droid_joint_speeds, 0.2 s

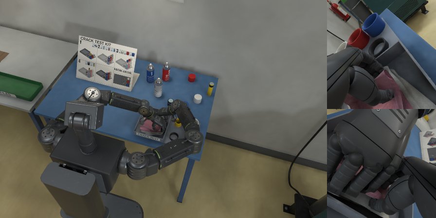R joints 80 47 -94 79 121 -59 -69, 548 -194 30, 0 0 -100, 5 100 0, 27, tips 13 20 104, 17 59 105, 3 59 105, -10 58 102, -23 61 92. L joints 89 -4 -110 71 106 -35 -17, 474 -195 28, -1 0 -100, -9 100 0, 26, tips 13 -20 104, 17 -59 105, 3 -59 105, -10 -59 102, -23 -60 91. Torso joints 695. Base. Camera -411 -411 1356, 62 14 -78, 28 -96 6

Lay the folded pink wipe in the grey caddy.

[0.00, -0.01, 0.00, 0.01, -0.01, 0.01, 0.02, 0.67, 0.000, 0.000, 0.000, 0.000, 0.000, 0.000, 0.000, 0.000, 0.000, 0.000, 0.000, 0.000, 0.000, 0.000, 0.000, 0.00, 0.03, -0.01, 0.03, -0.01, 0.01, 0.01, 0.67, 0.000, 0.000, 0.000, 0.000, 0.000, 0.000, 0.000, 0.000, 0.000, 0.000, 0.000, 0.000, 0.000, 0.000, 0.000, 0.000, 0.000, 0.000, 0.00]
